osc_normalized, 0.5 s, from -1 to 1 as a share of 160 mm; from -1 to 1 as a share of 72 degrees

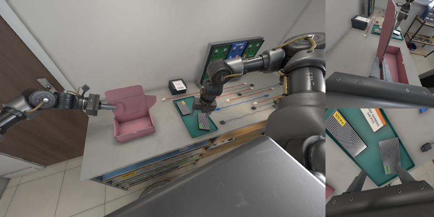R 402 -390 83, 3 0 -100, -49 -87 -1, 80. L 590 62 160, -11 -88 -47, -99 13 0, 6. Base. Camera 122 -31 604, 60 -25 -76, -39 -92 0

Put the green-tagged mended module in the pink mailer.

[-0.057, -0.176, -0.033, 0.005, 0.021, -0.010, -0.45, 0.000, 0.000, 0.000, 0.000, 0.000, 0.000, 0.99, 0.000, 0.000, 0.000]
